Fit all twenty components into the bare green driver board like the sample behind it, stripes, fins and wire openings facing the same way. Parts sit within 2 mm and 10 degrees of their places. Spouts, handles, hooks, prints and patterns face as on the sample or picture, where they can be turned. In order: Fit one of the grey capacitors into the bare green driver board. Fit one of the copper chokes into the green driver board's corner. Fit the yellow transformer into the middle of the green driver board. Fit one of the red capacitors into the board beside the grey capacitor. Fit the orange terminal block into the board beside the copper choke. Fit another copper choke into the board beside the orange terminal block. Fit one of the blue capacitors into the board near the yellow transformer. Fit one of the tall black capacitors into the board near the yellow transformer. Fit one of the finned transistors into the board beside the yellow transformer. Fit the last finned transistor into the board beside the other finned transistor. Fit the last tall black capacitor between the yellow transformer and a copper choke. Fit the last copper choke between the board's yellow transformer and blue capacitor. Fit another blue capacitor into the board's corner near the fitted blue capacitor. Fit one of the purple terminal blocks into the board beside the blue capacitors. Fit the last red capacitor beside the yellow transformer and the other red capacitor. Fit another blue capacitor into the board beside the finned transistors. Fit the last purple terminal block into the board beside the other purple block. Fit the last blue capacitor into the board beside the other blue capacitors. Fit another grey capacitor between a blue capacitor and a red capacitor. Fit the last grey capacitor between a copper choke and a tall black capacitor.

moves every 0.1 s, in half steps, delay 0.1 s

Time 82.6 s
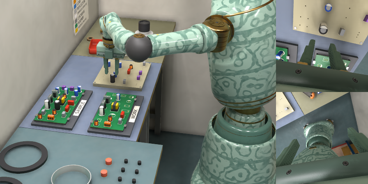C531 R539675748501600500538500592110e581636805 L470735669499600500598501482032e497673601

L503520526
L503516512
L502508504500500500500
L500502500
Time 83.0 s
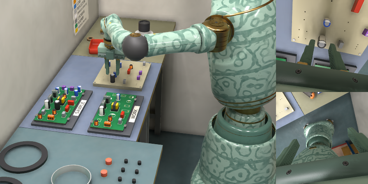C531 R539675748501600500538500592110e581636805 L471738673499600500599501483032e495675604

hold
hold
L500514500
L500528500500502500500
L502530500
